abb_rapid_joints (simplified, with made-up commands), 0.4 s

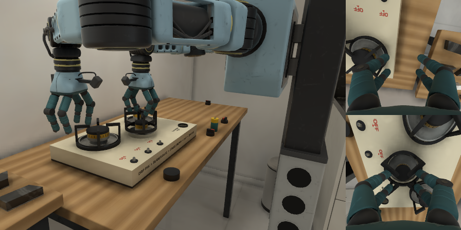R joints 83 -2 -89 83 82 -90 84, 399 106 141, 0 0 -100, 100 1 0, 46, tips 18 -31 130, 19 31 131, -19 31 131, -19 -31 131. L joints 91 79 -94 111 89 -87 -49, 427 366 161, 0 0 -100, -17 99 0, 56, tips 18 36 131, 19 -36 131, -19 -37 131, -19 36 131. Torso joints 712. Base. Camera -76 765 361, 45 -85 -28, -88 -48 3
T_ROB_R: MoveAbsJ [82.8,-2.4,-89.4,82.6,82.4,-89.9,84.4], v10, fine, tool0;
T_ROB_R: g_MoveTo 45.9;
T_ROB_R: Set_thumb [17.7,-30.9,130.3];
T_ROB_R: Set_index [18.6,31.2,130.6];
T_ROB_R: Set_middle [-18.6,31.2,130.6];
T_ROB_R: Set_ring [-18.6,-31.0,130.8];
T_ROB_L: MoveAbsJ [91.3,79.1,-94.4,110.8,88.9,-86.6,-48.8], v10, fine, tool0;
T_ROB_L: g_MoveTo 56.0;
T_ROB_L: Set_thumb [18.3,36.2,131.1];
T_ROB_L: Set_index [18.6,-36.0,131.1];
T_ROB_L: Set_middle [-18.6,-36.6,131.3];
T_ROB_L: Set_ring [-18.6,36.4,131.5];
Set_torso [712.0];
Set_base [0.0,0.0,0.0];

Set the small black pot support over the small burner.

T_ROB_R: MoveAbsJ [80.9,-2.4,-90.9,82.3,80.7,-88.1,84.4], v50, fine, tool0;
T_ROB_R: g_MoveTo 31.1;
T_ROB_R: Set_thumb [18.4,-13.8,126.1];
T_ROB_R: Set_index [15.6,4.2,122.6];
T_ROB_R: Set_middle [-21.6,4.2,122.6];
T_ROB_R: Set_ring [-21.6,-4.0,122.8];
T_ROB_L: MoveAbsJ [91.3,79.2,-94.4,110.8,88.9,-86.6,-48.8], v10, fine, tool0;
T_ROB_L: g_MoveTo 56.9;
T_ROB_L: Set_thumb [18.4,37.0,130.9];
T_ROB_L: Set_index [18.6,-36.3,131.2];
T_ROB_L: Set_middle [-18.6,-36.5,131.4];
T_ROB_L: Set_ring [-18.6,36.3,131.5];
Set_base [0.0,-0.1,0.0];
